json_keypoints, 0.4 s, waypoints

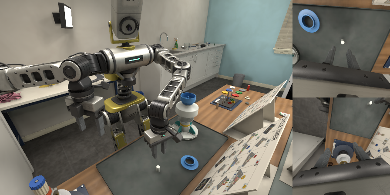R 311 -345 274, 0 -1 -100, 89 45 0, 70. L 433 -140 112, 0 0 -100, -18 -98 0, 34. Base. Camera 728 -448 578, -69 58 -44, 66 75 -3
{"right": {"points": [310.8, -343.9, 394.5, 270.6, -364.8, 274.6, 351.0, -324.2, 274.4]}, "left": {"points": [432.7, -140.0, 231.6, 428.3, -166.9, 111.7, 437.9, -113.7, 111.6]}, "base": [0.0, 0.0, 0.000]}

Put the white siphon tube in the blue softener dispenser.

{"right": {"points": [310.5, -343.7, 394.3, 270.3, -364.5, 274.4, 350.7, -324.0, 274.2]}, "left": {"points": [433.6, -145.7, 148.8, 429.7, -172.9, 28.9, 439.3, -119.7, 28.7]}, "base": [-0.2, 0.0, 0.000]}
